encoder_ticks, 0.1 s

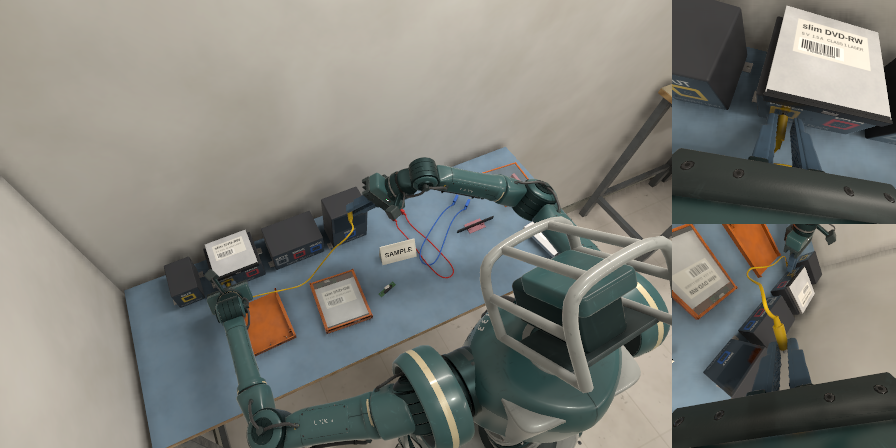R joints 82 8 -66 83 -105 61 -86, 532 149 281, 31 70 -64, 25 59 77, 11. L joints 29 65 -30 78 -113 42 3, 578 518 54, 71 0 -71, 1 -100 0, 18. Torso joints 416. Base. Camera -63 410 1196, 52 -19 -83, -39 -92 -4
2984,2142,1298,2990,855,2747,1074,11,2373,2787,1707,2938,760,2523,2078,18,416,0,0,2048

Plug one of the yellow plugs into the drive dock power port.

2984,2143,1298,2991,854,2748,1075,0,2347,2804,1712,2956,764,2506,2089,18,416,0,0,2048
